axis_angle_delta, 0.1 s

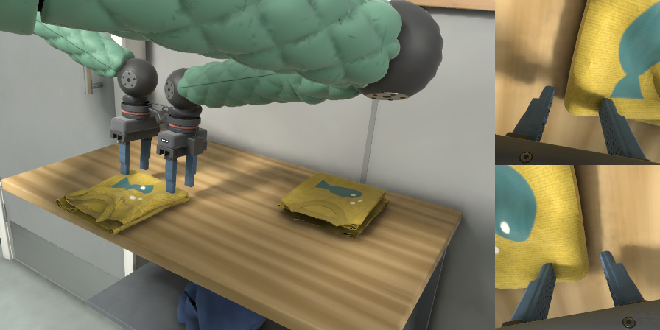R 683 -28 859, -10 -1 -100, 100 1 -10, 50. L 686 118 860, -10 0 -100, -100 0 10, 50. Base. Camera -14 -658 1283, 78 51 -37, 56 -82 5

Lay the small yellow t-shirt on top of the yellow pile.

right position: -0.1 0.1 -1.4
left position: 0.0 0.1 -1.4
base: 0.0 0.0 0.0
